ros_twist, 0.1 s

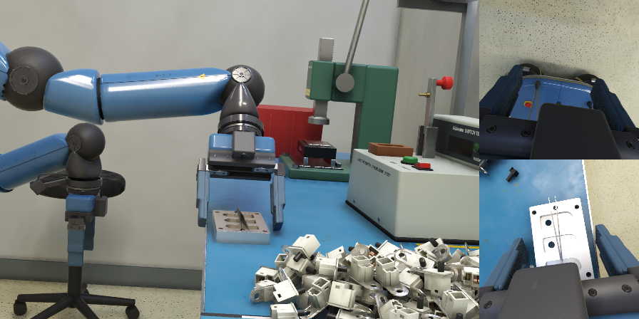R 748 -329 782, 3 -64 -77, -100 -4 0, 94. L 458 51 596, 0 0 -100, 0 -100 0, 94. Camera 693 -1165 991, 6 99 -15, 100 -4 8

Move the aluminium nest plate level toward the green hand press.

right_twist: {linear: {x: 0.000, y: 0.000, z: 0.000}, angular: {x: 0.00, y: 0.00, z: 0.00}}
right_gripper: {position: 0.055}
left_twist: {linear: {x: 0.000, y: 0.000, z: 0.000}, angular: {x: 0.00, y: 0.00, z: 0.00}}
left_gripper: {position: 0.094}
